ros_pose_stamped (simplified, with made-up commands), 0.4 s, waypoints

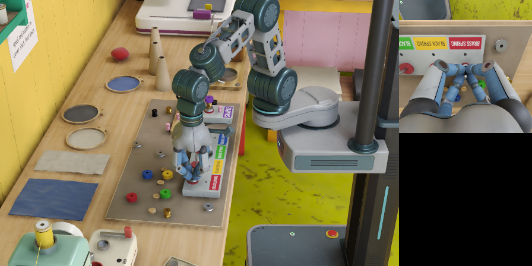R 431 359 60, 0 0 -100, 78 63 0, 8, tips 0 -14 156, 14 0 156, 0 13 156, -13 0 156. Base. Camera 366 1797 1096, 3 -84 -54, -100 -2 -1
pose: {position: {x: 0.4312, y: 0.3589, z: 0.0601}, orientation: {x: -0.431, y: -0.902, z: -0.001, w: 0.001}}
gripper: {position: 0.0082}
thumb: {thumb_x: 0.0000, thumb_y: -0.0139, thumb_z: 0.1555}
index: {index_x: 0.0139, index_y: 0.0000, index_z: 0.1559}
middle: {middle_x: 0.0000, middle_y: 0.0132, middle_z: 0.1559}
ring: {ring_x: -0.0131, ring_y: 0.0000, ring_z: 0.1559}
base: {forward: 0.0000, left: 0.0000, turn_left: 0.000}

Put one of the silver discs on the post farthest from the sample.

pose: {position: {x: 0.4318, y: 0.3583, z: 0.0737}, orientation: {x: -0.430, y: -0.903, z: 0.001, w: -0.001}}
gripper: {position: 0.0235}
thumb: {thumb_x: 0.0000, thumb_y: -0.0210, thumb_z: 0.1575}
index: {index_x: 0.0220, index_y: 0.0000, index_z: 0.1578}
middle: {middle_x: 0.0000, middle_y: 0.0223, middle_z: 0.1575}
ring: {ring_x: -0.0214, ring_y: 0.0000, ring_z: 0.1576}
base: {forward: 0.0001, left: 0.0000, turn_left: 0.000}
